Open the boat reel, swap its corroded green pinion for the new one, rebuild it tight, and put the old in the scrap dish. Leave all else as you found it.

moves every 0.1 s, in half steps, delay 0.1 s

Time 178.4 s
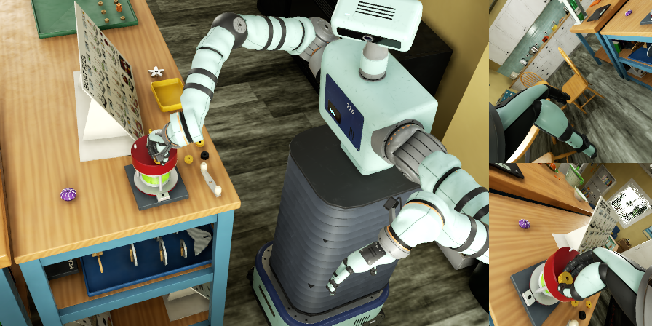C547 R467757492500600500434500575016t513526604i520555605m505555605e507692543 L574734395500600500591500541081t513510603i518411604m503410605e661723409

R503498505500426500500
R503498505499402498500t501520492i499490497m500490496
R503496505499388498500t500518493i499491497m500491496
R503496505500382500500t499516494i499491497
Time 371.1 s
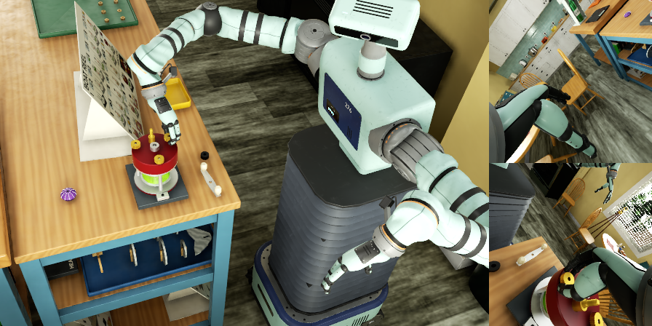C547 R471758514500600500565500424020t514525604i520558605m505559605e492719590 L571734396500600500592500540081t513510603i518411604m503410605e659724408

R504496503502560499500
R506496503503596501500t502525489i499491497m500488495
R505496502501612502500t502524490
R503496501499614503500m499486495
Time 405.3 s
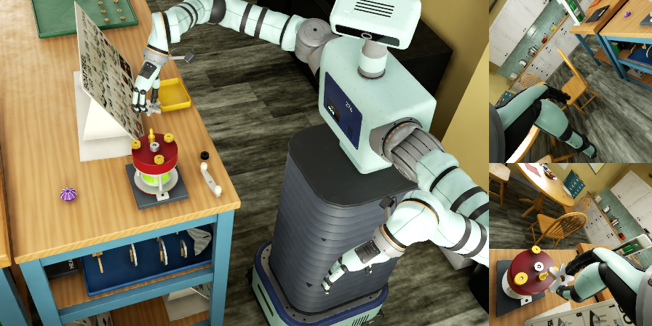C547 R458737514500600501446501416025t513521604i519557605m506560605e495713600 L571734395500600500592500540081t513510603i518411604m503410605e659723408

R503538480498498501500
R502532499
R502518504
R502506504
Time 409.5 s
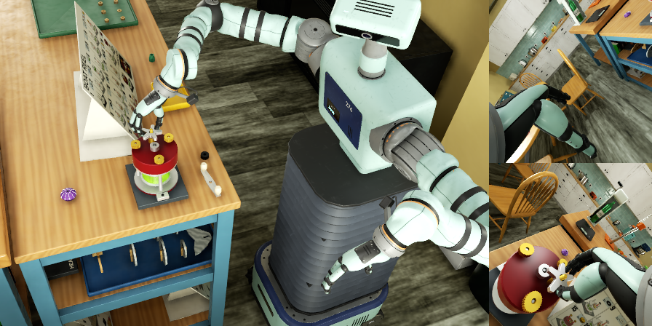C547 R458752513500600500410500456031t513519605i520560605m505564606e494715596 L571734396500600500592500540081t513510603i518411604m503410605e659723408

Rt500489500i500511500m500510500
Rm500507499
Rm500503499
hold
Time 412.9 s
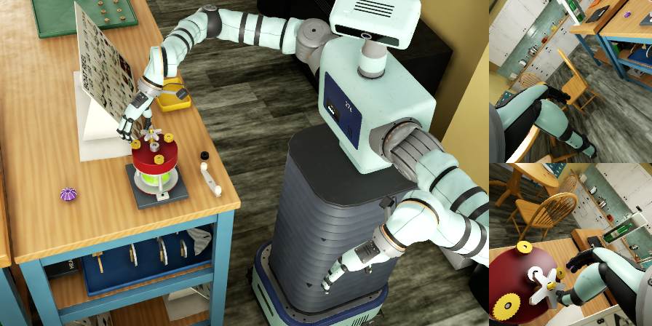C547 R453752510499600500428500430047t509512604i520570605m505571605e494720597 L571734396500600500592500540081t513510603i518411604m503410605e659723408

R529498496499490498500t502494500
R528498488500490500500t504495500
R523496479500490500500
R517496476500490500500t505498500
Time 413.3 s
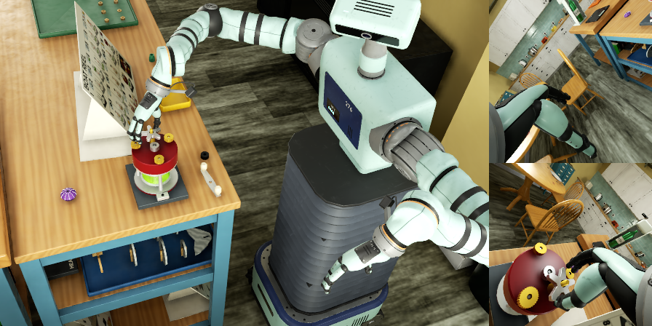C547 R459753508500600500434500425053t509505604i520570605m505571605e494720596 L571734396500600500592500540081t513510603i518411604m503410605e659723408

R508498476500490500500t505500500
R500498473500490500500t505502500
R493498477500490500500t505504501
R485498481500492500500t504505501
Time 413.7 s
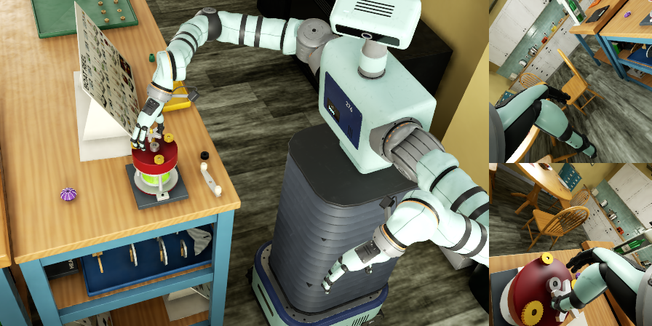C547 R460753502500600500441500420056t513503604i520570605m505571605e493722591 L571734396500600500592500540081t513510603i518411604m503410605e659723408

R480496488498492501500t502506501
R479496495498492501500t500508500
R487498500500494500500
R495498503t497507500
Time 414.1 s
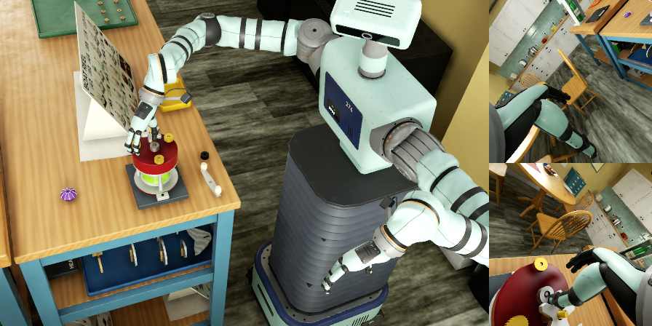C547 R456753499500600500446500416052t517506605i520570605m505571605e492722587 L572734396500600500592500540081t513510603i518411604m503410605e659723408

Rt496505500
Rt495504500
Rt495502500
R493498508500496500500t495501499
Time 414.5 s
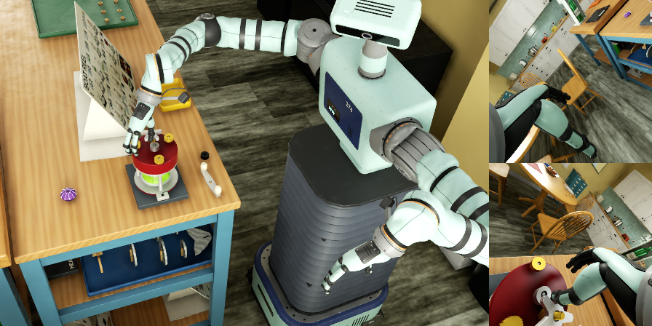C547 R455753499500600500446500416048t515510605i520570605m505571605e492722587 L572734396500600500592500540081t513510603i518411604m503410605e659723408

R484498513500492500500
R482496518498490501500t495499499
R487498523498490501500t495497500
R494498528500490500500t495496500
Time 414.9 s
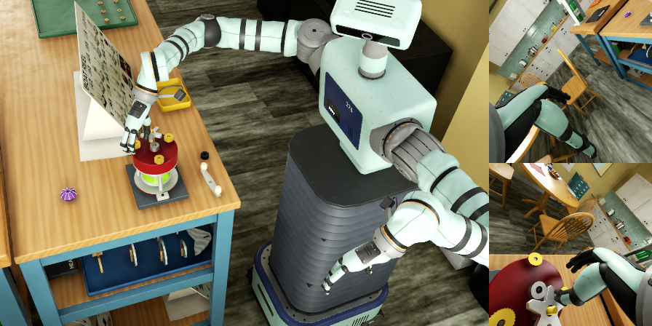C547 R452753502500600500451500413045t513513604i520570605m505571605e492723589 L571734395500600500592500540081t513510603i518411604m503410605e659723408

R504498529500490500500t497495500
R512498528500490500500t498494500
R519498524500490500500t500493500
R525498518500490500500
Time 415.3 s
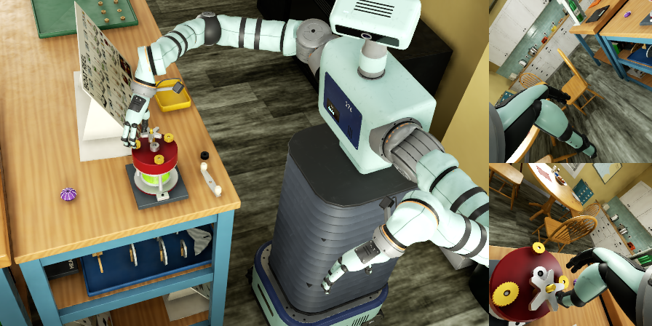C547 R453753507500600500458500409047t509511604i520570605m505571605e493724594 L571734396500600500592500540081t513510603i518411604m503410605e659723408

R531498511500490500500t502494501
R530498502500490500500t503496501
R529498494499490498500t505497501
R527498486499492498500
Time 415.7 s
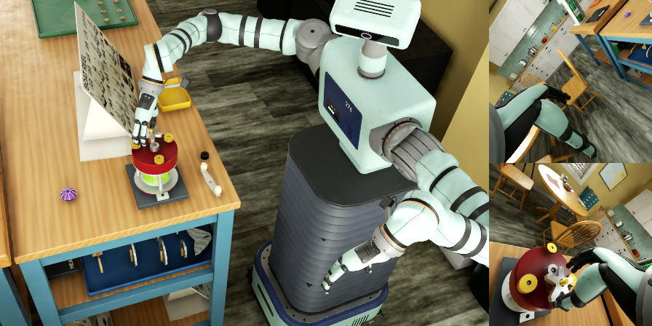C547 R459753508499600500465500406053t509505605i520570605m505571605e494725597 L571734396500600500592500540081t513510603i518411604m503410605e659723408

R521496480500492500500t505500500
R515496477500490500500t505502500
R507498474500490500500t505504500
R499498476500490500500t504505500
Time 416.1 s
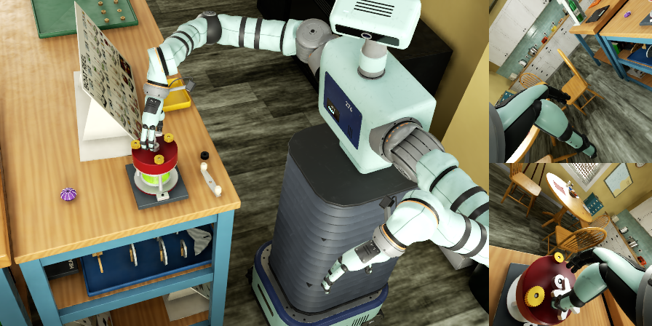C547 R463753504500600500472500404055t513503605i520570605m505571605e493725592 L571734396500600500592500540081t513510603i518411604m503410605e659723408

R491496478500490500500t502506500
R485496483500492500500t501506500
R479498490500492500500t499507500
R477498499498490501500t498506500
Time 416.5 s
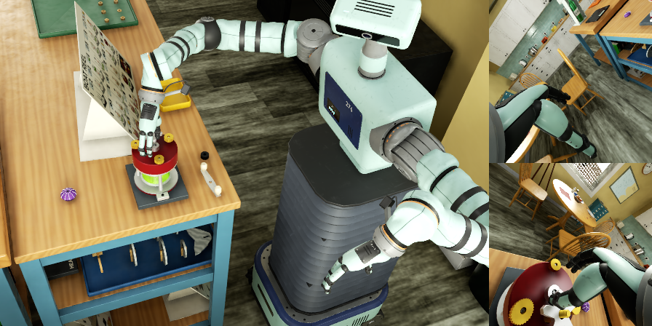C547 R460753499500600500479501402052t517506605i520570605m505571605e492726586 L572734396500600500592500540081t513510603i518411604m503410605e659723408

R477498507498490501500t496505499
R480498517500490500500t495502499
R483498524500490500500t494500500
R492498529500490500500t494496500
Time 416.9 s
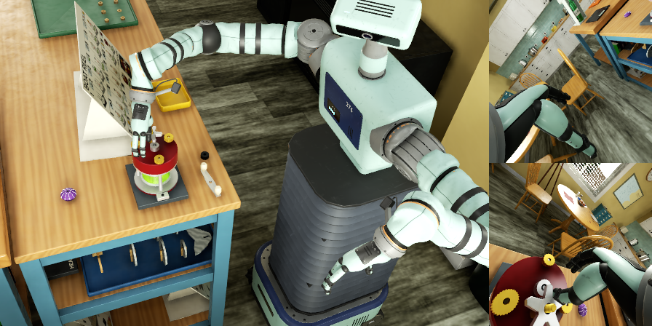C547 R455753500500600500487500401044t516514604i520570605m505571605e492726585 L572734395500600500592500540081t513510603i518411604m503410605e659723408

R500498531501490502500t495494500
R508500529501490502500t496492500
R515500528500490500500t499491501
R524498524499490498500t501491501
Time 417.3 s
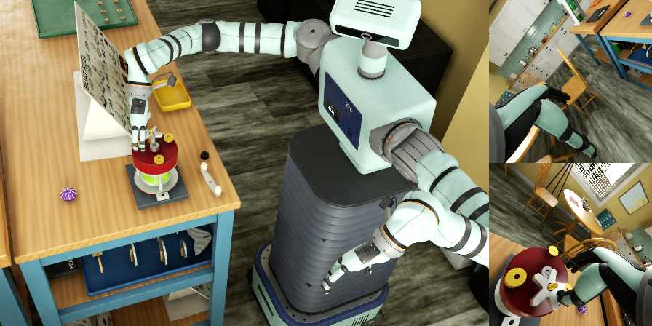C547 R455753505500600501493501400045t509514604i520570605m505571605e493727588 L571734396500600500592500540081t513510603i518411604m503410605e659723408

R529498517500490500500t503493501
R531496507500490500500t504495500
R531496500499490498500t505497500
R528498492499492498500t505499500
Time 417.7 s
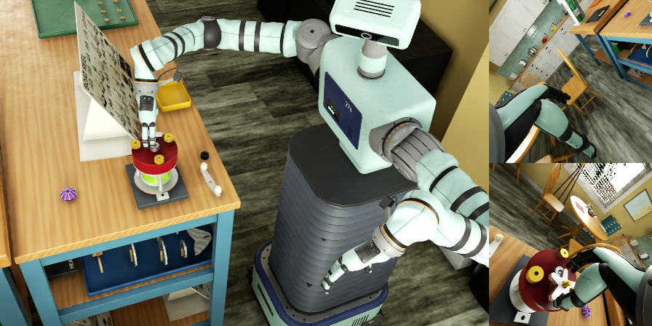C547 R461753508500600500502500400054t509504604i520570605m505571605e493728592 L571734396500600500592500540081t513510603i518411604m503410605e659723408

R523498484500492500500t505501500
R518496477500490500500t505503500
R512496476500490500500
R503498476500490500500t503505500
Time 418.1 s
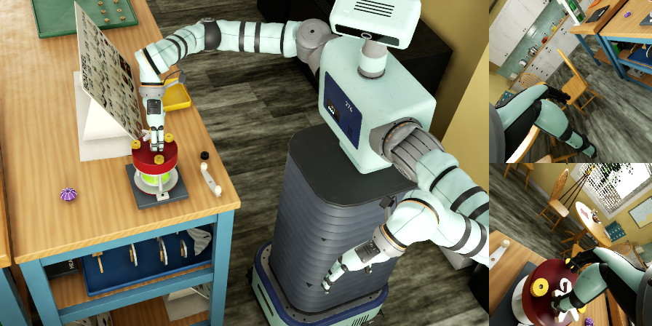C547 R466753504500600500510500400056t513503604i520570605m505571605e493728589 L571734396500600500592500540081t513510603i518411604m503410605e659723408

R495498478500490500500t501506500
R486498482498490501500t500507501
R480498488498490501500t498507501
R478498496500492500500t496506500
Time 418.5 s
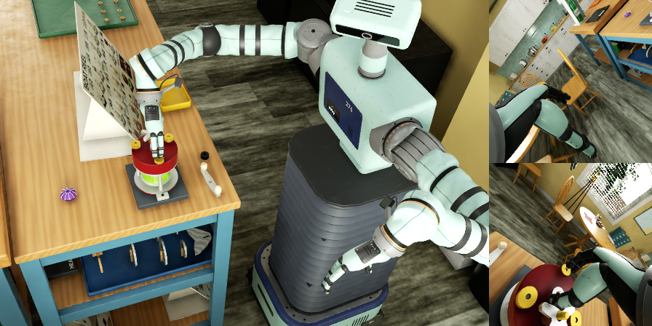C547 R464753499500600500517500402052t518507605i520570605m505571605e492728581 L572734396500600500592500540081t513510603i518411604m503410605e659723408

R476498506500490500500t495504500
R478498514498490501500t494501500
R482498521498490501500t494498500
R488498529501490502500t494496500
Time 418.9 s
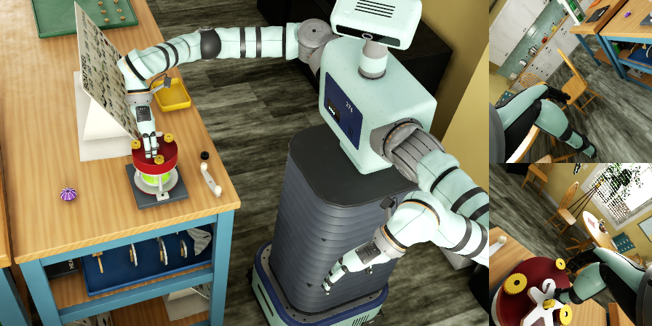C547 R459753500500600500524500403043t515515605i520570605m505571605e492727579 L572734395500600500592500540081t513510603i518411604m503410605e659723408

R496498531501490502500t496493500
R505498531500490500500t498492500
R513498529500490500500t501491500
R516498523500492500500t503492500
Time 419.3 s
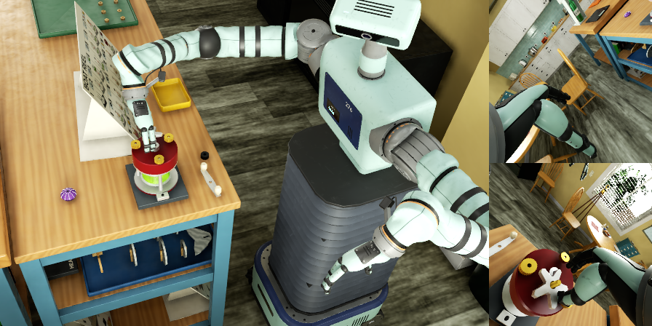C547 R458754506500600500532500405047t508511604i520570605m505571605e492728583 L571734396500600500592500540081t513510603i518411604m503410605e659723408

R515498517500494500500
R512496510t505496500
Rt505498500
Rt505499500
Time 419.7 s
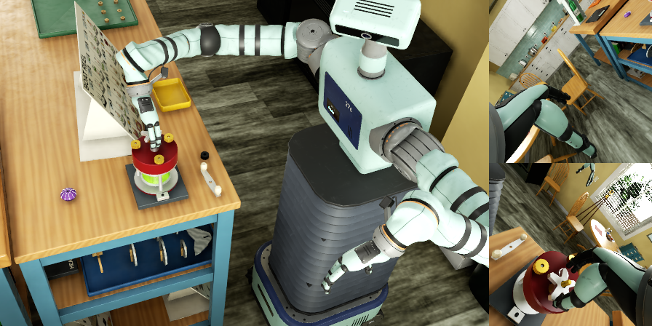C547 R461754508499600500536500407053t510505604i520570605m505571605e492728585 L571734396500600500592500540081t513510603i518411604m503410605e659723408

Rt504501500
Rt504502500
hold
Rt503503500
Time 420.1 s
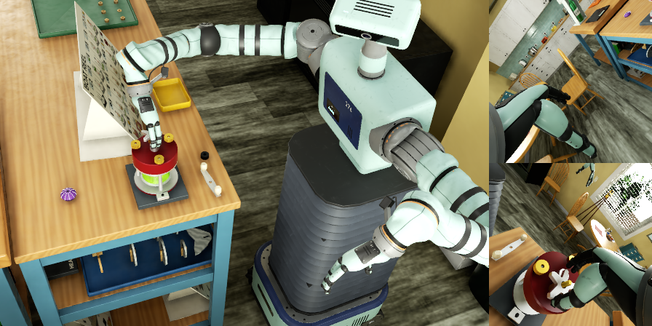C547 R461754508500600500536500407053t513505604i520570605m505571605e492728585 L571734396500600500592500540081t513510603i518411604m503410605e659723408

R502498504t501505500i500495500m500496500
R498498505t500511500i500490500m500490500
R497496506500502500500t500513500i500488500m500488500
R497496506t500513500i500489500m500488500
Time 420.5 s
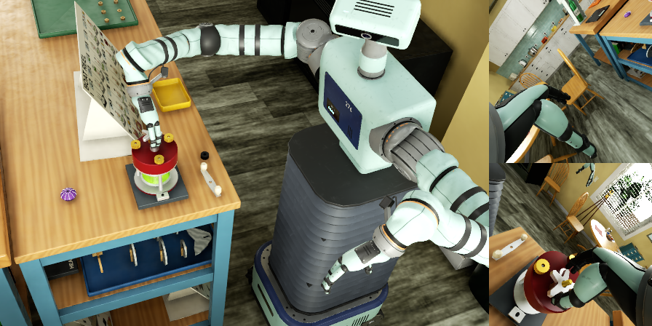C547 R460754509500600500535500406042t512510604i520564605m505565605e492728585 L571734396500600500592500540081t513510603i518411604m503410605e659723408

R495498507500502500500t501511500i500500499m500495500
R496498509500504500500t501499500i499497499
R496498509t500504499i499492498m500499499
Rt501510498i498486498m500495498
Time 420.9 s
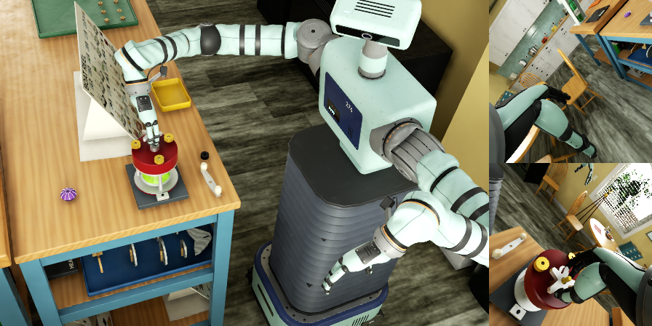C547 R459754509500600500533500406034t513516605i521566606m505557605e492728585 L572734396500600500592500540081t513510603i518411604m503410605e659723408

Rt502519495i498484497m500492497
Rt501517496m500494498
Rt501518495i499483497m500494498
Ri499482497
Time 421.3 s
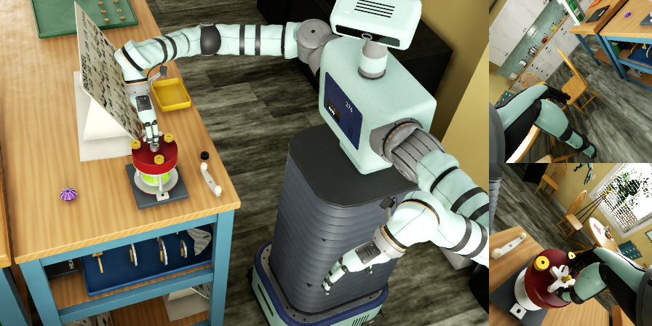C547 R459754509500600500533500406028t513519604i520565605m506554604e492728585 L572734396500600500592500540081t513510603i518411604m503410605e659723408

hold
R500498504500506500500t501517496
R499498507500520500500
R499498507500530500500
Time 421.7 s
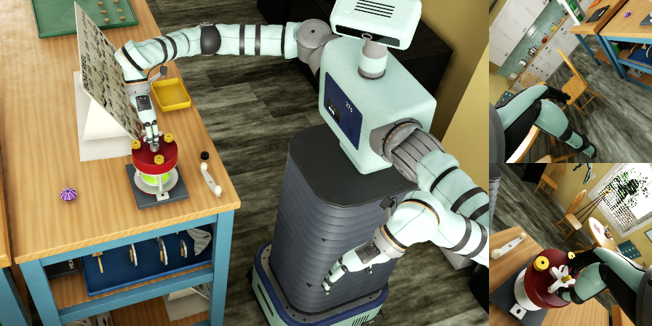C547 R459754509500600500529500404028t512519604i521565606m506554604e493728587 L572734395500600500592500540081t513510603i518411604m503410605e659723408

R497498508500534500500
R497498508500536500500
R497498508500536500500
R497498508500536500500
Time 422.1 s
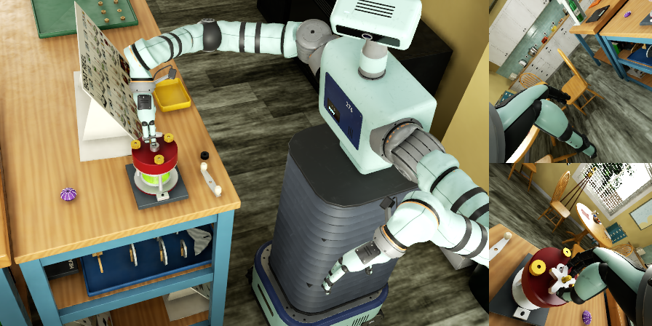C547 R459754510500600500503500400028t512519604i522565606m506554604e493728593 L572734395500600500592500540081t513510603i518411604m503410605e659723408

R498498510500536500500
R498498510501536502500t504517496m499494498e504484521
R498498510501536502500
R500498509498536501500
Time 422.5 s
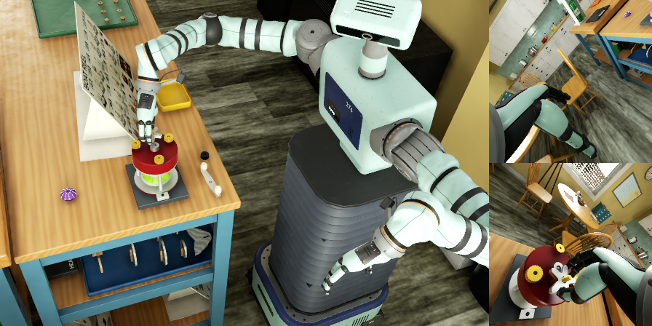C547 R458754510500600500476500403028t512519604i522565606m506555604e494725598 L571734395500600500592500540081t513510603i518411604m503410605e659723408

R500498509500538500500
R500498509500538500500
R500498509500536500500
R503498510500536500500
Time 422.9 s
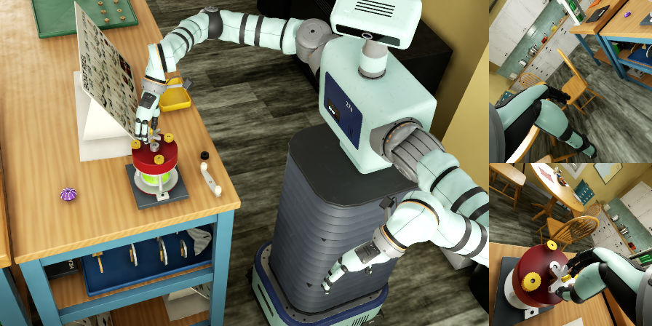C547 R458754511500600500450500413028t513519604i521565606m506555604e495723600 L571734395500600500592500540081t513510603i518411604m503410605e659723408

R503498510500536500500
R503498510500536500500
R503498510500536500500
R503498510500536500500
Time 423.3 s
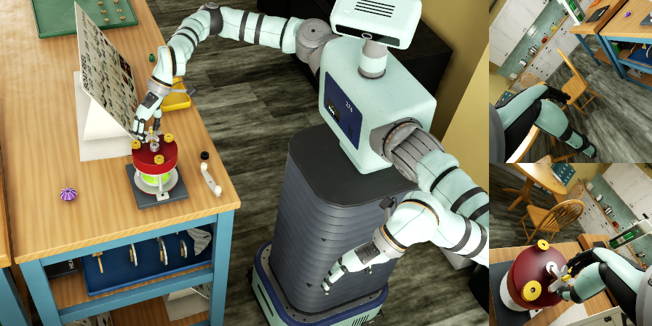C547 R458754511500600499429500430028t513519604i521565606m506555604e494720599 L571734395500600500592500540081t513510603i518411604m503410605e659723408

R505498509502536499500
R505498509502536499500
R505498509501536502500
R505498509501536502500
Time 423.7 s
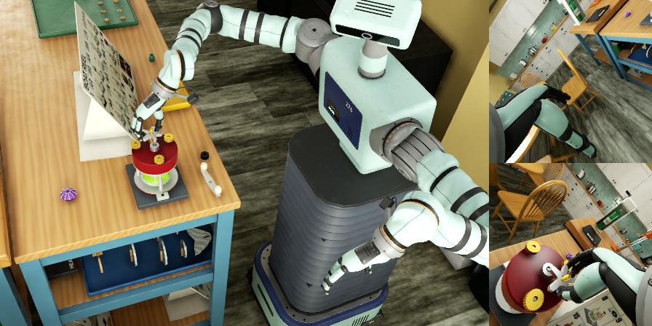C547 R458754512500600500412500452028t514519604i521565606m506555604e494717597 L571734395500600500592500540081t513510603i518411604m503410605e659723408

R505496509500536500500
R506498508500536500500
R505498506500536500500
R506496508502534499500
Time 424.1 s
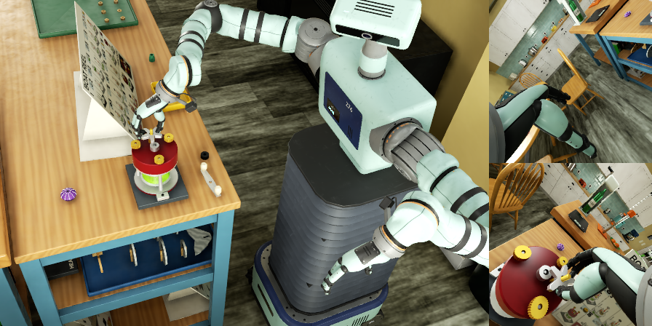C547 R459754512500600500402499478028t514519604i521565606m506555604e493714592 L571734395500600500592500540081t513510603i518411604m503410605e659723408

R506498508502536499500
R505498506500536500500t503515496i498488497m498489496
R505496506500536500500i499494499m498488496
R502496504500500500500
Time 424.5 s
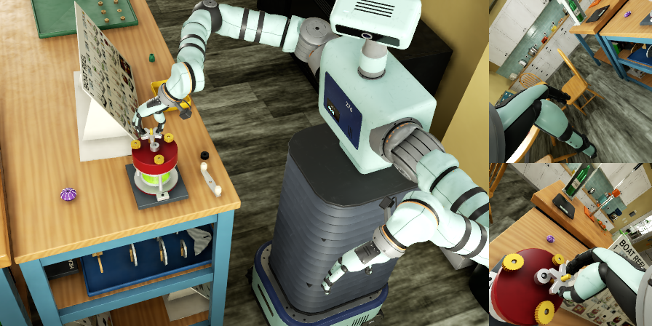C547 R459754512500600500400500504024t510521604i519555605m507560606e493710586 L571734395500600500592500540081t513510603i518411604m503410605e659723408

Rt508514496i500497499m497487495
Rm497485494
Rm497488495
hold
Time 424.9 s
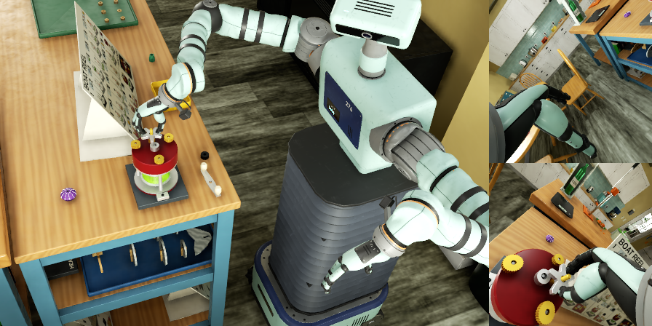C547 R459754512500600500400500500024t511521604i519555605m507559605e493711587 L571734396500600500592500540081t513510603i518411604m503410605e659723408

hold
Rt503507499i500498500m499494499
R503496505500504500500t500499500i500499500m500499500
Ri500501500m500501500
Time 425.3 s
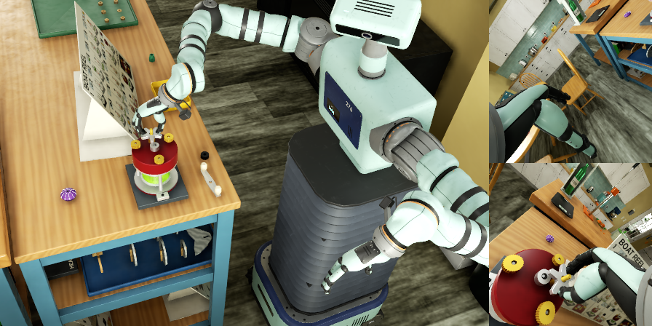C547 R459754512500600500400500500025t510520604i519556605m507560606e493711587 L571734396500600500592500540081t513510603i518411604m503410605e659723408

R502498504500504500500t500498500i500502500m500501500
R502480504t501498500i500502500m499501500
R502450504500500500500t501500500i500501500m499499500
R522436507500494500500t501500500m499498499
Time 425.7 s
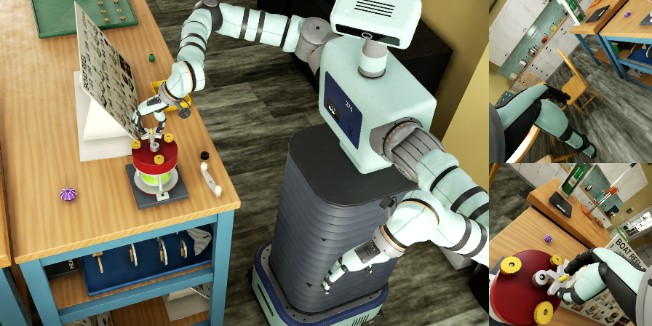C547 R459751513500600500400500502029t510519604i519558605m507562606e493710587 L571734396500600500592500540081t513510603i518411604m503410605e659723408

R553438511500490500500t501500500i500501500
R583458516500486500500i501502500
R603486521499480498500t501499500m499500500
R601520522499476498500
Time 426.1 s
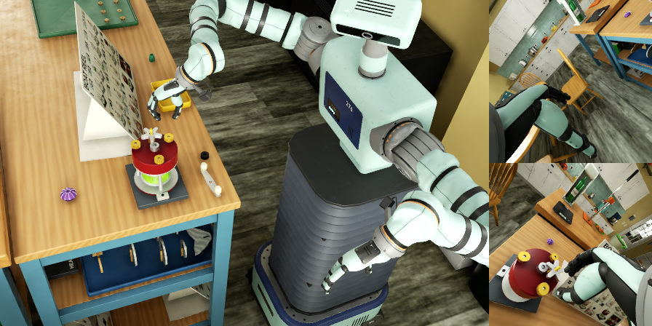C547 R476740515499600500401499490029t511519604i519559605m506561605e495701593 L572734396500600500592500540081t513510603i518411604m503410605e659723408

R589552519501476497500
R568580514501476497500i500501500
R543598509501478497500
R526598507501480497500
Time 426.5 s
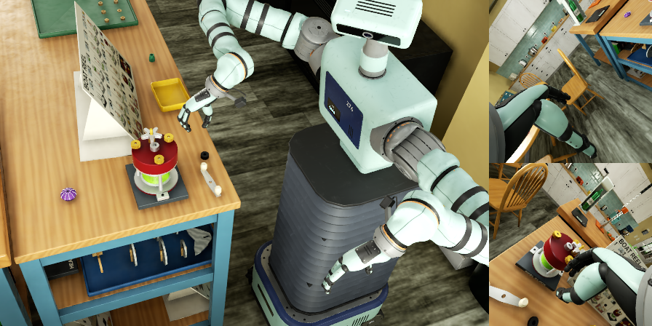C547 R490757518500600500404500472030t512518604i520560605m506561605e495709597 L571734396500600500592500540081t513510603i518411604m503410605e659723408

R519590506499482498500e498578513
R516576505500486500500t501500501
R516564505500488500500
R512550505500490500500
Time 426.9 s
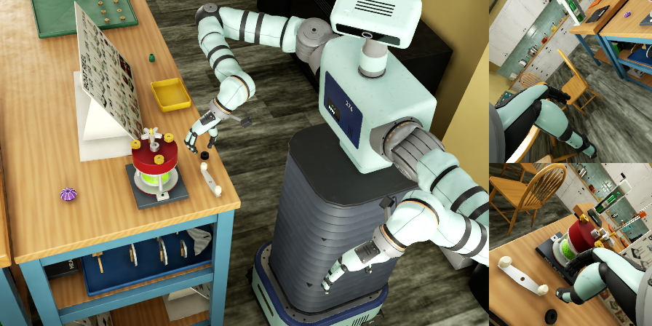C547 R494775518500600500408500461030t512518605i520561605m506561605e495723599 L571734396500600500592500540081t513510603i518411604m503410605e659723408

R506536503497492499500
R504522503
R504508503500498500500
hold
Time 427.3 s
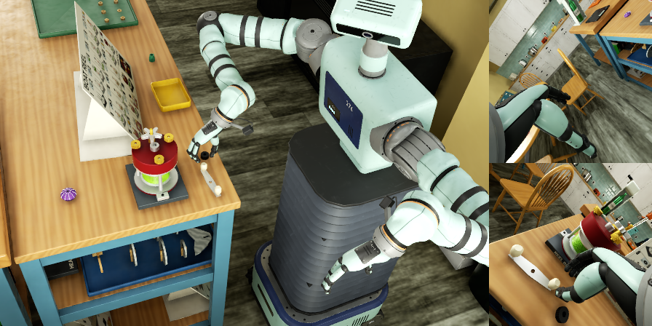C547 R495781519500600500409500458030t513518605i520561605m506561605e495728601 L571734396500600500592500540081t513510603i518411604m503410605e659723408

hold
hold
R499520503500494500500
R499544503500490500500
R499546503
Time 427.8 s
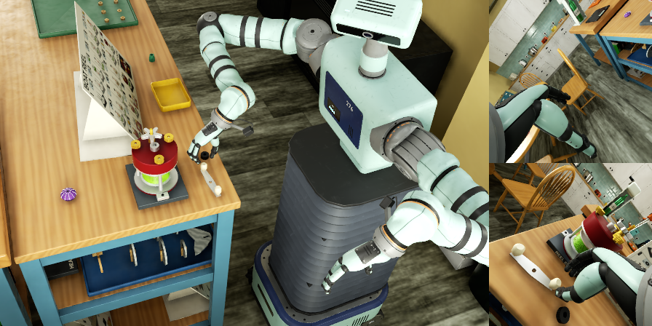C547 R495784519500600500411501455030t513518605i520561605m506561605e496732601 L572734396500600500592500540081t513510603i518411604m503410605e659723408

R501536502498498501500t500504500i500499501m500497500
R501524502t500510500i500493501m500492500
R501510502t500512500i500489500m500488500
R502502504t500505500m500492500
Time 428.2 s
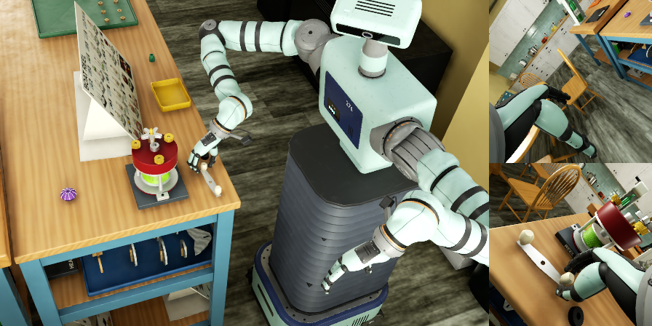C547 R495792518500600500412500453021t513523605i520557606m506556605e497736602 L571734396500600500592500540081t513510603i518411604m503410605e659723408

Rt500505500i500493500m500495500
Rt500504498i500499499m500499499
Rt501511496i499497498m500498498
Rt502515494i499495497m499495497
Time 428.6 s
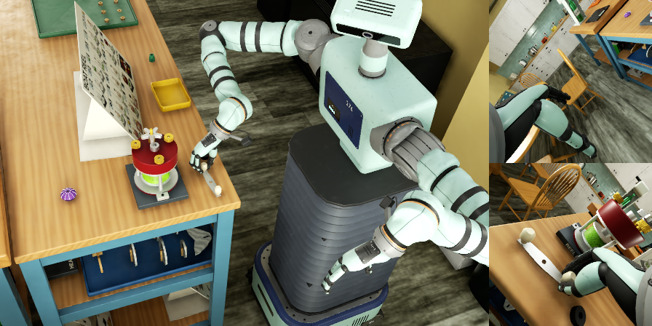C547 R495792519500600500412500453010t513528605i520551606m506550605e497736602 L571734396500600500592500540081t513510603i518411604m503410605e659723408

Ri499493498
Rt501511496m499494497
hold
hold
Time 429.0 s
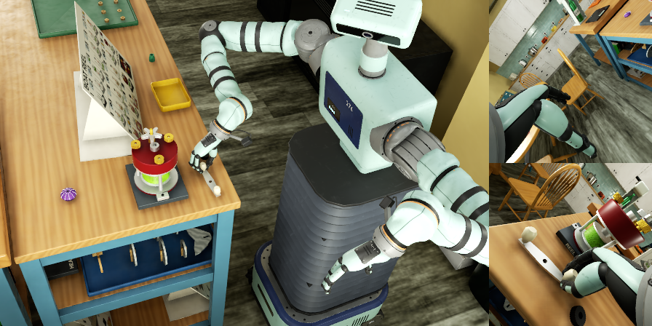C547 R495792519500600500412500453007t513531603i520551605m505550605e497736602 L571734396500600500592500540081t513510603i518411604m503410605e659723408

R501468502
R501436502
R499422503
R495418503498502501500
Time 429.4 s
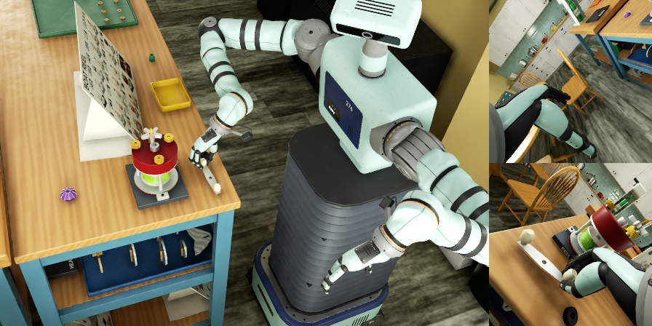C547 R494784519500600500412500453007t512531603i520551605m504550604e496729602 L571734396500600500592500540081t513510603i518411604m503410605e659723408

R490416503497504504500
R490416503497504504500
R488418504496504502500
R488418504496504502500
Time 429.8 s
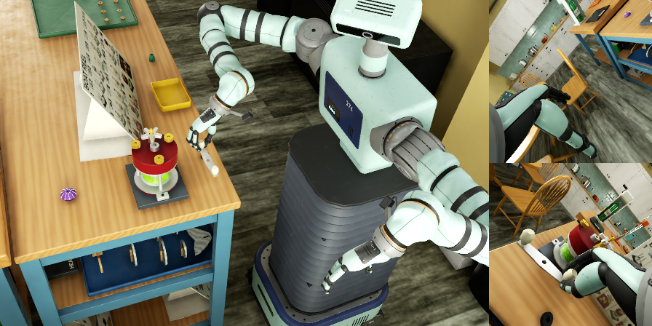C547 R492765519498600498411497455007t512531603i520551605m504550604e496717604 L571734396500600500592500540081t513510603i518411604m503410605e659723408

R489418506495504503500i498492498
R489418506495504503500
R482420505497504504500
R473424505497504504500
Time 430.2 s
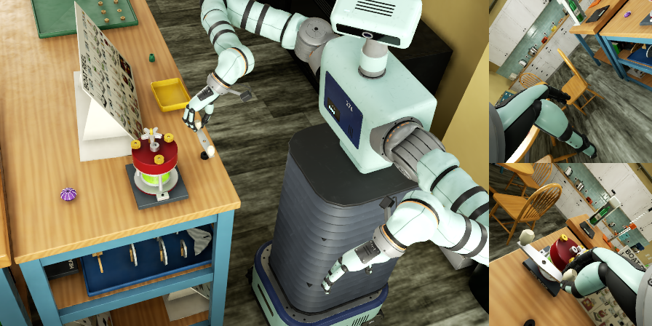C547 R489748519496600495409494458007t512531603i520550606m504550604e498707605 L571734396500600500592500540081t513510603i518411604m503410605e659723408

R458434506495504503500
R444448509493506504500
R434466512496506505500
R425482512496504505500
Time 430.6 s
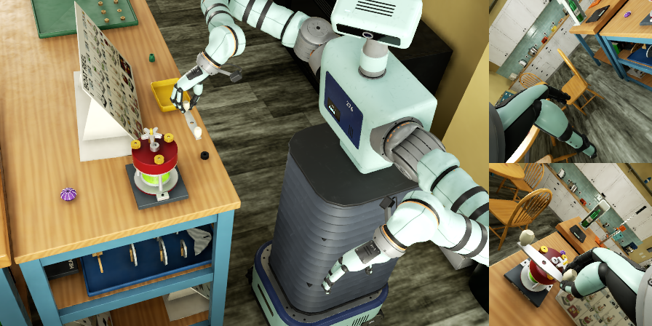C547 R478735520493599492408490462007t512531603i519550606m504550604e499704608 L571734396500600500592500540081t513510603i518411604m503410605e659723408

R422492511496504505500
R425500512496504505500
R438516510496504505500
R454534508
